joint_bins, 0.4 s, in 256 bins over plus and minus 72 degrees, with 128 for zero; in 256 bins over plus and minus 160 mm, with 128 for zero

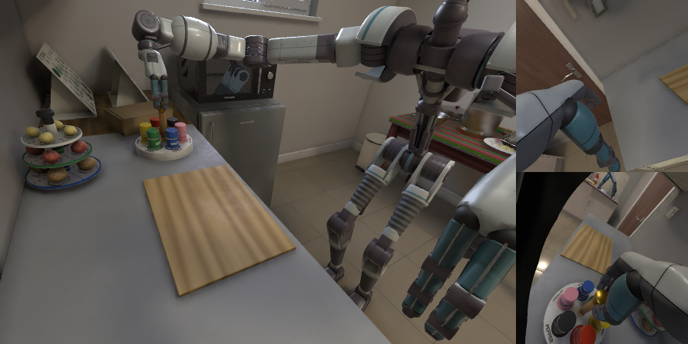R joints 86 65 -46 65 107 -91 -75, 723 -599 1007, -1 -1 -100, 31 95 -1, 32, tips 22 28 153, 30 81 155, 5 80 155. L joints 82 60 -42 115 56 -86 42, 722 318 1078, 0 0 -100, -100 0 0, 119, tips 22 14 152, 30 -130 154, 6 -130 154. Torso joints 454. Base. Camera 1030 312 1311, -56 -63 -53, -78 61 10

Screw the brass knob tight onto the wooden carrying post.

116 146 125 158 110 173 203 31 128 138 126 128 122 126 129 127 127 128 128 128 128 128 128 128 255 128 128 128 128 128 128 128 128 128 129 128 128 128
